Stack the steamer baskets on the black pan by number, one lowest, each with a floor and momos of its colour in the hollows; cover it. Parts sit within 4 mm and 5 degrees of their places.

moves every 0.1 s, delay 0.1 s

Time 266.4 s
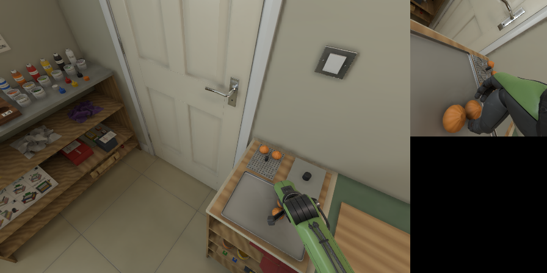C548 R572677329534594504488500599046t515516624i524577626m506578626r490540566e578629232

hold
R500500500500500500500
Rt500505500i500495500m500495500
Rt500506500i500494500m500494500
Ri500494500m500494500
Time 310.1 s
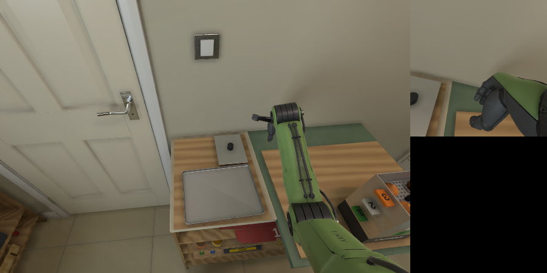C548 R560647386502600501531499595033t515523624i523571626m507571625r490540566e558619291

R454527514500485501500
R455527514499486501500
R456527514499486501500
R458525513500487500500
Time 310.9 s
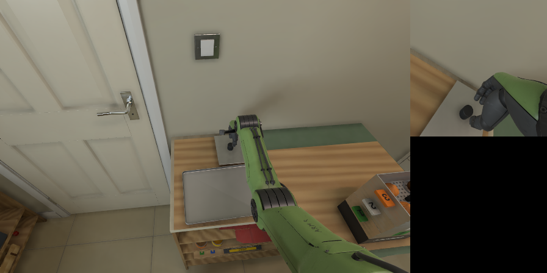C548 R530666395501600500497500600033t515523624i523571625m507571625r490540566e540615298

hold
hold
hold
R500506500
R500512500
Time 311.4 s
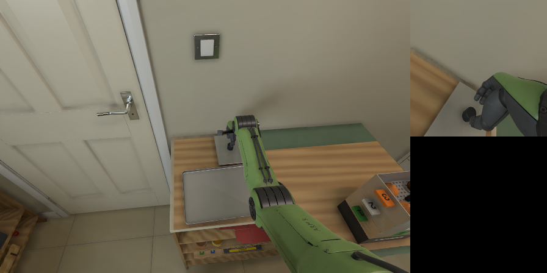C548 R529667396501600500497500600033t515523624i523571625m507571625r490540566e539615299

R500517499
R500519499
R500517499
R500513500
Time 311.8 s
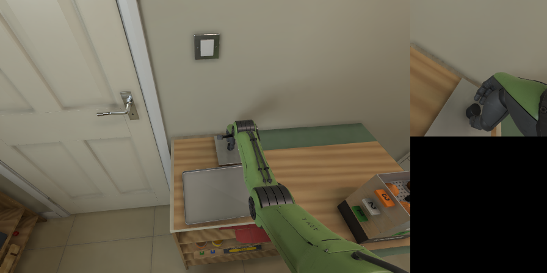C548 R529674395500600500497500600033t515523624i523571625m507571625r490540566e539614299

hold
R500502500
hold
Rt500506500i500495500m500496500
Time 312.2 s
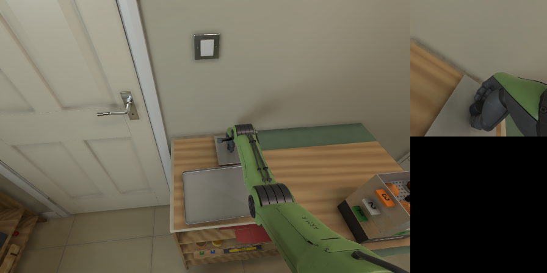C548 R529676395500600500497500600032t515523624i523571626m507570625r490540566e539614300

hold
Rt500505500i500494500m500496500
Rt500505500i500494500m500496500
Rt500501500i500499500m499500500
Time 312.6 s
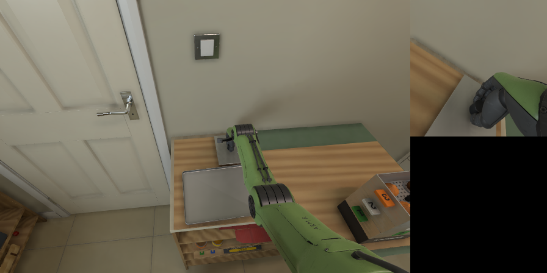C548 R529676395500600500497500600023t515528625i524565626m507566625r490540566e539614300

Rt501505498i500498499m499499499r500500499
Rt501510497i499496498m500497498r500500497
Rt501512496i499494498m500495498
Rt501511497r500500497
Rr500500497
hold
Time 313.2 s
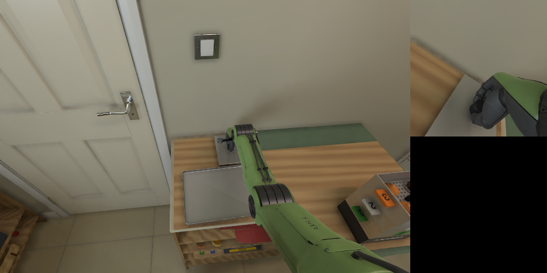C548 R529676395500600500497500600021t515530624i524565625m506566624r490540562e539614299

Rr500500497
hold
Rr500501497
hold
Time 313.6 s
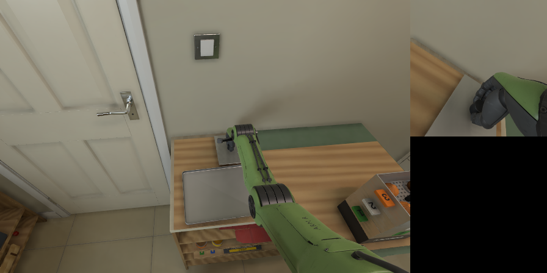C548 R529676395500600500497500600021t515530624i524565625m506566624r490540559e539614299

R499499501
Rr500501499
hold
hold
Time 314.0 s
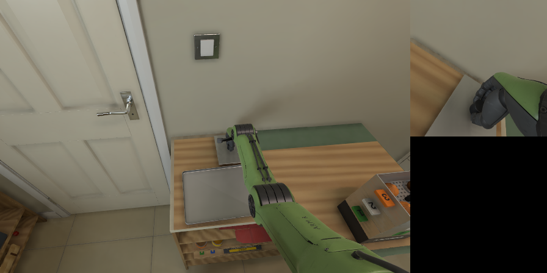C548 R529676395500600500497500600021t515530624i524565625m506566624r490542557e539614300

R500493499500501500500r500501499
R500486499
R501478500500501500500
R503472499500502501500
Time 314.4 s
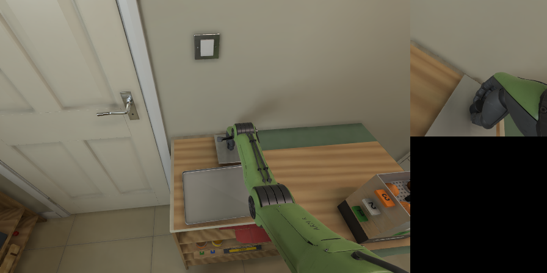C548 R529671395500600500497500600021t515530624i524565625m506566624r490543556e539615299

R512471496500504500500
R524474491500507500500
R538477487500511500500
R547480484500514500500
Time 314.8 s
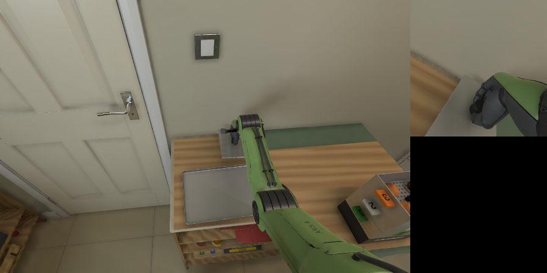C548 R536661393500600500505500600021t515530624i524565625m506566624r490543556e545618295

R547484484499515500500
R542487486499514500500
R530490490500510500500
R519493493500506499500
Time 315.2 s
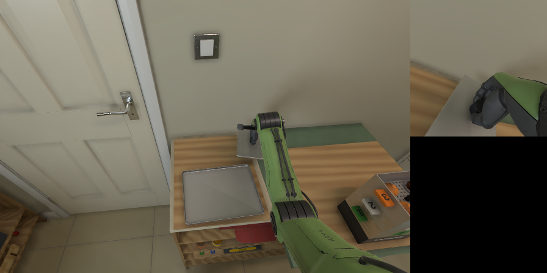C548 R554655387500600500526500597021t515530624i524565625m506566624r490543556e554620291

R509497496500503500500
hold
Rt500510497m500496499
hold
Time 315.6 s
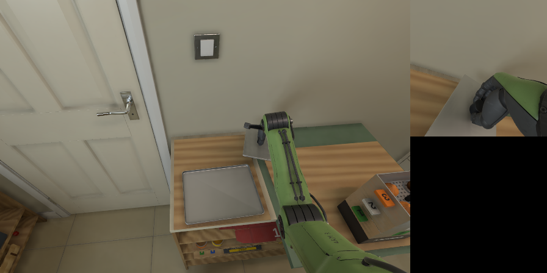C548 R558654385500600500530500596021t515530624i524565625m506566624r490543556e556621290

B499500499
B492500489
B481500471
R501498498500500500500 B468502449
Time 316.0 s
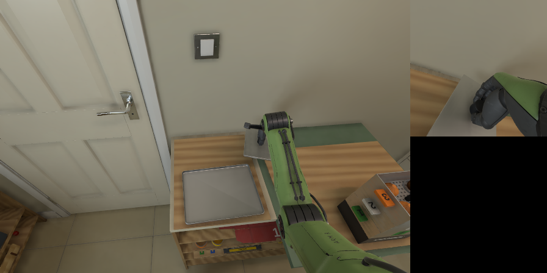C548 R558655385500600500529500596021t514530624i524565625m506566625r490543556e557620287

R503497495 B460503432
R503497495 B459503430
B464503440
B474502454
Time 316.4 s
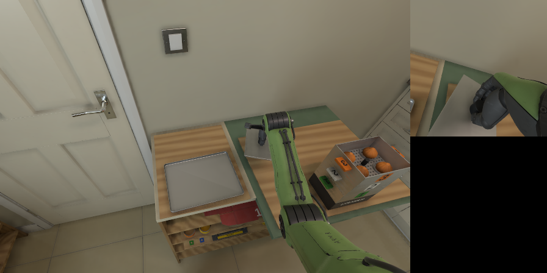C547 R558654386500600500530500596021t514530624i524565625m506566625r490543556e555621291

B487502475
R498501503
R498501503
R499500502
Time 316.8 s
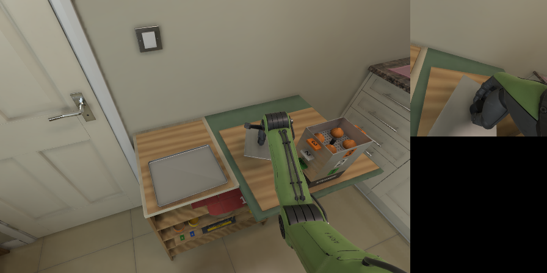C548 R558654385500600500529500596021t514530624i524565625m506566625r490543556e556621290

hold
Rt502509498i499493498m500495498
hold
hold
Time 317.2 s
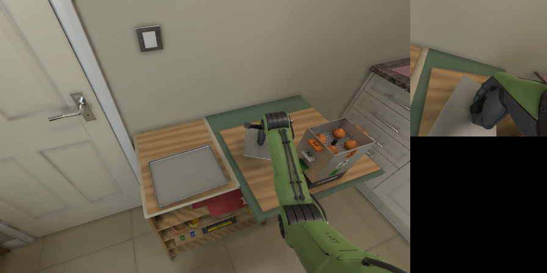C548 R558654386500600500529500596021t514529624i524565625m506566624r490543556e556621290

R500494500 B500500500
R500486500500501500500
R499474500501501500500
R499464499501502500500
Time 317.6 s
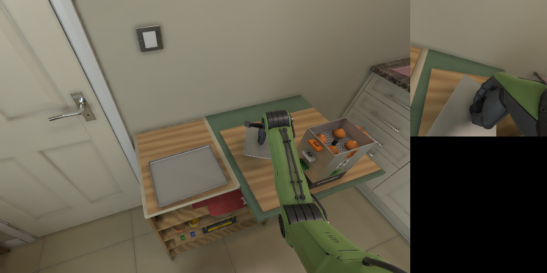C548 R558650385500600500530500595021t515529624i524565625m506566624r490543556e556620291

R500454499501503500500
R500447500501503500500
R500445500501503501500
R500448500502503501500
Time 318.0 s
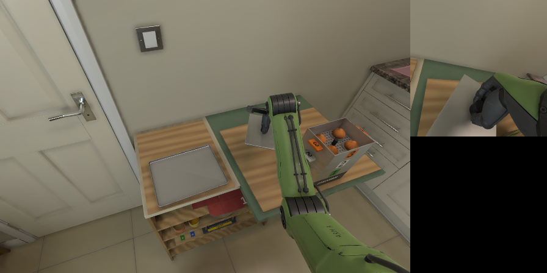C548 R558628385499600502534498594021t515529624i524565625m506566624r490543556e557615297

R500456499
R503466498501502500500
R511474495501505500500
R521480492501509500500
